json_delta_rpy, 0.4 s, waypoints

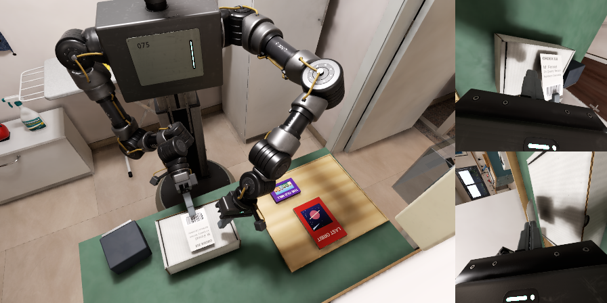R 528 -30 1000, 90 9 -43, -43 -4 -90, 0. L 581 52 981, 5 -50 -86, 7 -86 50, 0. Base. Camera 896 -3 1755, -59 15 -79, 26 96 -2

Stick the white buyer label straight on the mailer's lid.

{"right": {"position": {"x": -15.4, "y": -3.4, "z": -39.7}, "rotation": {"roll": 0.2, "pitch": -0.3, "yaw": 0.1}}, "left": {"position": {"x": 17.4, "y": -59.5, "z": -24.0}, "rotation": {"roll": 9.8, "pitch": 1.1, "yaw": 0.0}}}
